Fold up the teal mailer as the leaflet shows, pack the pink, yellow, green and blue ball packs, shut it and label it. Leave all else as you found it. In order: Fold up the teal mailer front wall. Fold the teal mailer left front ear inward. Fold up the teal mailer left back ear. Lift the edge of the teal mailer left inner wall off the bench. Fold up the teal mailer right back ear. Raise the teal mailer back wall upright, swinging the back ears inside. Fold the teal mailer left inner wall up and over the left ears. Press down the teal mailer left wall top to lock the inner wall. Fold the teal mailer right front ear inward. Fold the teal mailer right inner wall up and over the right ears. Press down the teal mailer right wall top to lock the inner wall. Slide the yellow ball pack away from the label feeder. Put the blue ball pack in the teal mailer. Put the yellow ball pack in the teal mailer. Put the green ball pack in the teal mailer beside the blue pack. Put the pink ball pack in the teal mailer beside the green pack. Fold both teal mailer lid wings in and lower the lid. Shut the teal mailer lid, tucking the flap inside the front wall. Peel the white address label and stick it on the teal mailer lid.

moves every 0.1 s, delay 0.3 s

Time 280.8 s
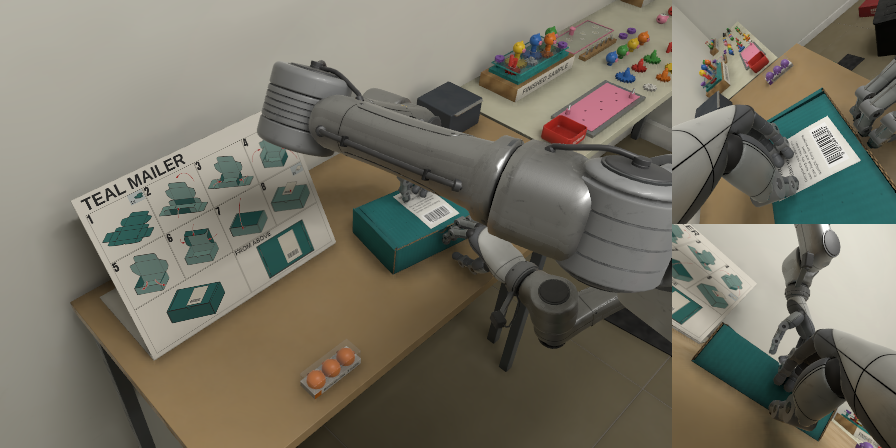C543 R558721469459564565466423554020t516532634i525568635m506569636r488569631e669697451 L540708495492599494424489435022t516467634i525428636m506430636r489430631e491609417

L512504478i500501500m500499500
L513503478m500501500
L512503479i501500499e496507493
L507503486m500501500e499503498
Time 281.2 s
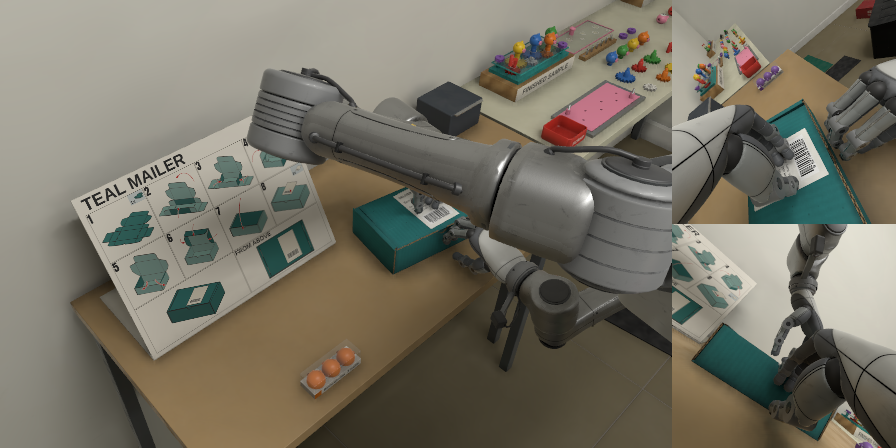C543 R558721469459564565466423554020t516532634i525568635m506569636r488569631e669697451 L546709486491599494424489435022t516467634i525429637m506429636r489430631e489609413

R502497497t500498500i500502500m500502500r500502500 L502500493t500502500i501498499m500498500r500498500
R509489488t499495500i500506500m500505500r500506500 L494485495t499506500i500494500m501494500r500495500
R517479480t499491500i500509500m500508500r500509500 L485469493500499500500t499509500i500492500m501489500r500492500
R524472489498498498500i500508500m500507500r500508500 L474467486502497498500t499508500i500493500m500492500r500493500
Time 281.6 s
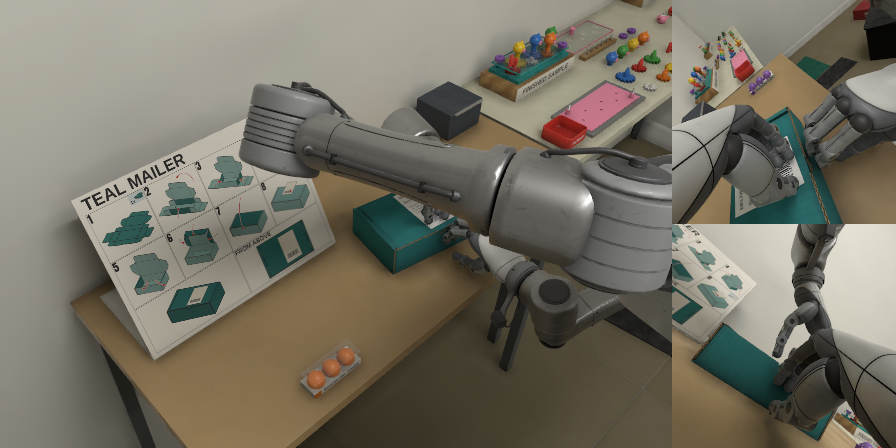C543 R558720469459564565466423554020t516532634i525569635m506569636r488569631e669697451 L549709480491599493424489436020t516467634i525430635m506431635r489430631e486612410

R527469504495495496500e530491518 L465474480503494497500m500497500
R528468513494494496500e532486526 L461479479502493497500r500498500
R528468514494494496500t500499500e531484524 L461481480502493497500i499500500
R528468514495494496500e530482522 L461480480503493497500
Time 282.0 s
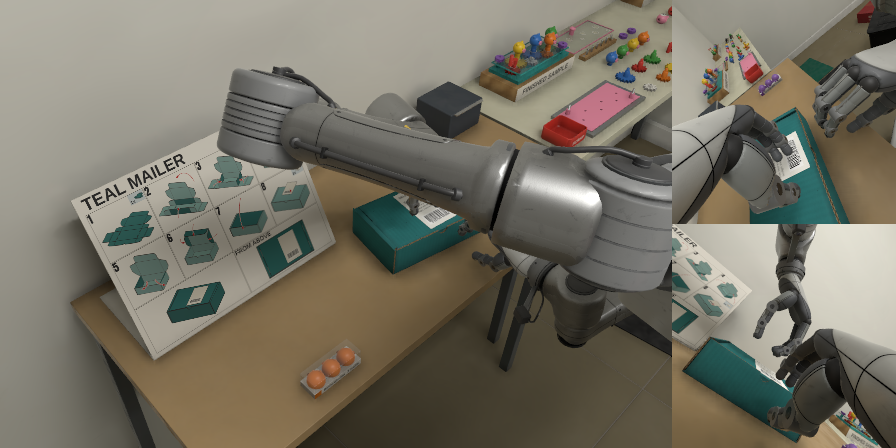C543 R566711464459567562462426556037t514524634i525578635m506577636r488579631e676697450 L540698476493600495426492433039t514476634i525422635m507420636r489422631e481603403

R526470512496495496500e526482521 L465481480503493498500
R516481507497497498500 L479488487501496499500
hold
R501500501 L500500501
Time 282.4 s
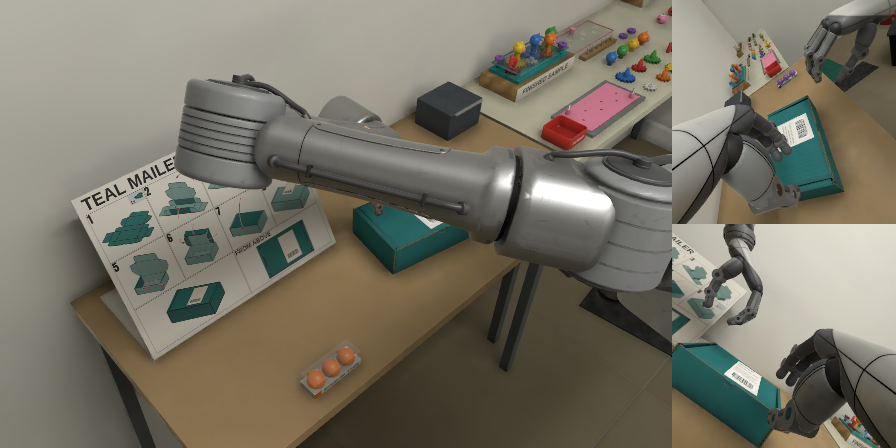C543 R578697470458575551452434558039t514523634i525579635m506578636r488580631e691690460 L523689467498600500434499425040t514477634i525421635m507421636r489421631e474595384

hold
hold
R501499498
hold
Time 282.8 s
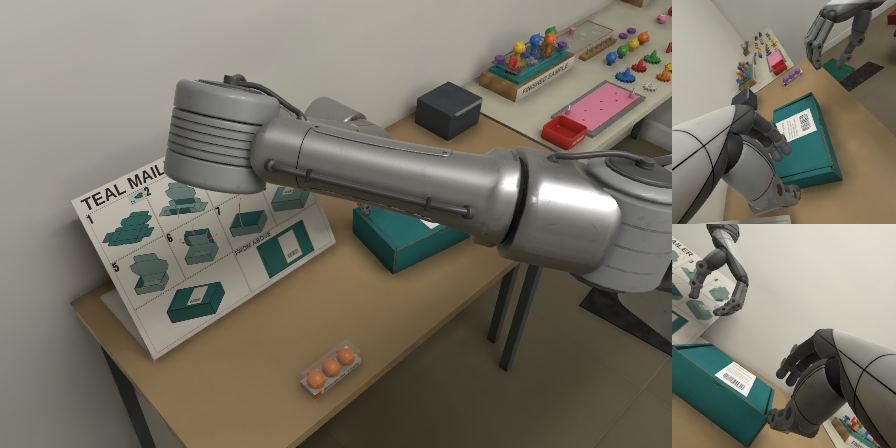C543 R581694471458577549450436559039t514523634i525579635m506578636r488580631e695687464 L519688466499600500436499424040t514477634i524421635m507421636r489421631e473592378

L502499500
R501500499 L502500500
L502500500
hold
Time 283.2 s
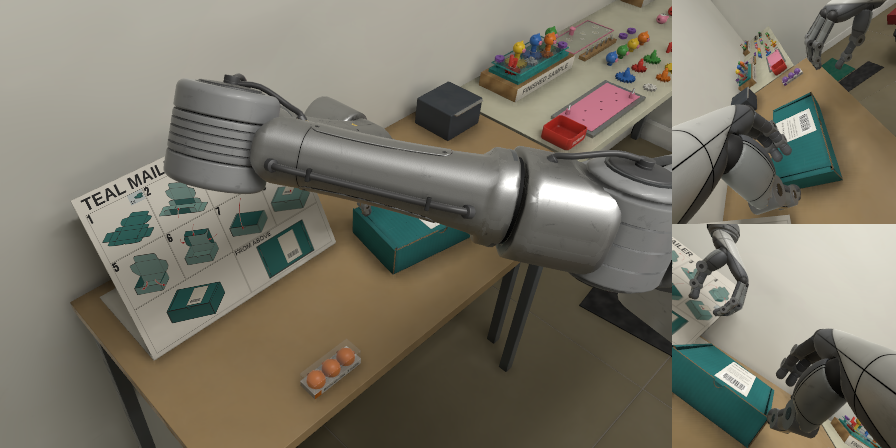C543 R581694471458577549451436558039t514523634i525579635m506578636r488580631e695687463 L519688465499600500436499424040t514477634i524421635m507421636r489421631e473592378

hold
hold
hold
hold
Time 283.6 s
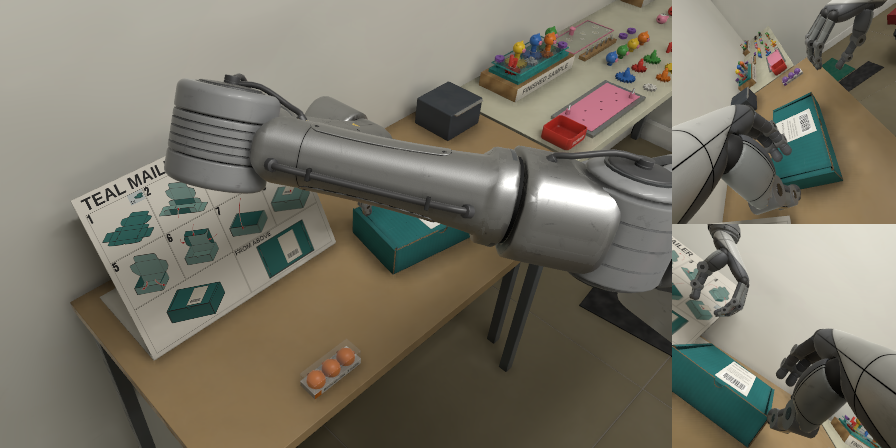C543 R581695471458577549451436558039t514523634i525579635m506578636r488580631e695687463 L519688466499600500436499424040t514477634i524421635m507421636r489421631e473592379

hold
hold
hold
hold
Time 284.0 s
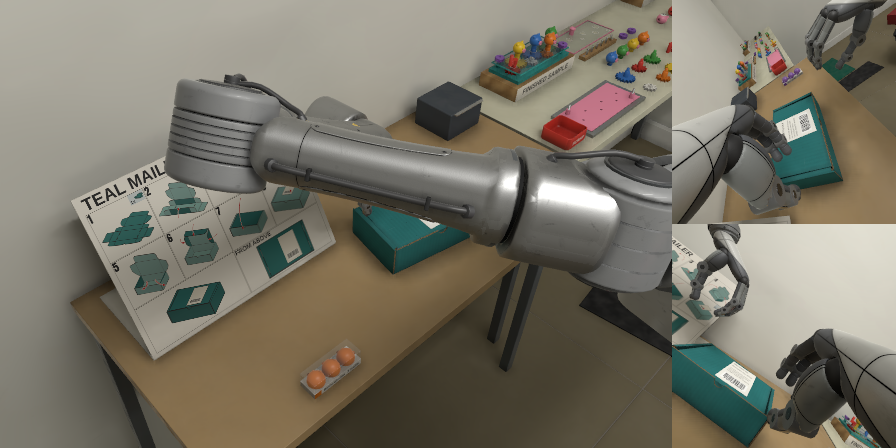C543 R581695471458577549451436558039t514523634i525579635m506578636r488580631e695687463 L519688466499600500435499424040t514477634i524421635m507421636r489421631e473592379

done
